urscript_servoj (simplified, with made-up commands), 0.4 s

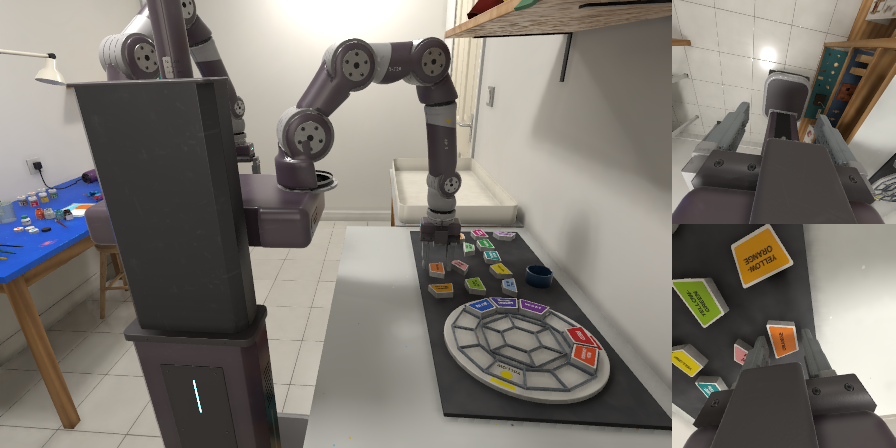R joints 68 38 39 95 0 8 115, 183 -494 856, 0 1 -100, 5 100 1, 49. L joints -22 14 23 118 0 25 22, 343 71 1023, 0 0 -100, 0 -100 0, 94. Torso joints 794. Base. Camera -718 -346 1342, 92 12 -38, 11 -99 -4
right: servoj([1.1883, 0.6576, 0.6879, 1.6655, -0.0062, 0.1375, 2.0103])
right: rq_move(123)
left: servoj([-0.3908, 0.2380, 0.4035, 2.0671, 0.0027, 0.4316, 0.3881])
left: rq_move(0)
set_torso([0.794])
set_base([0.000, 0.000, 0.0000])

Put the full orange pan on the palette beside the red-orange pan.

right: servoj([1.1877, 0.6762, 0.6930, 1.6529, -0.0059, 0.1225, 2.0106])
